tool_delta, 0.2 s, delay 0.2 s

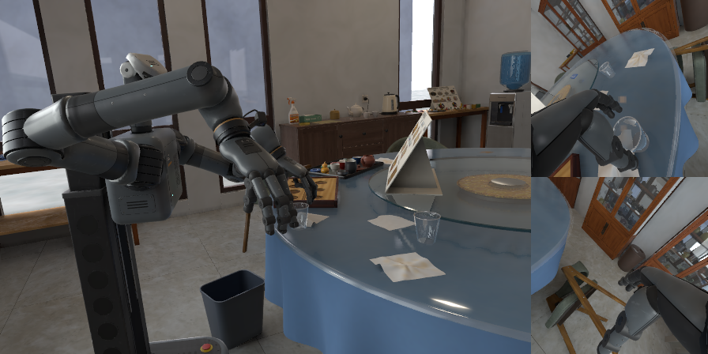R -13 211 624, 1 100 0, 56 -1 -83, 96, tips 17 -13 122, 29 106 123, 6 107 125, -18 107 121. L 71 349 1166, 0 100 0, -92 0 38, 80, tips 17 2 124, 28 -95 125, 6 -95 125, -13 -41 67. Base. Camera 1212, -2 23 97, 100 7 0

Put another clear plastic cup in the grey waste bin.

R500500500 L500498512500500500500t500500500i500500500m500500500r500500500
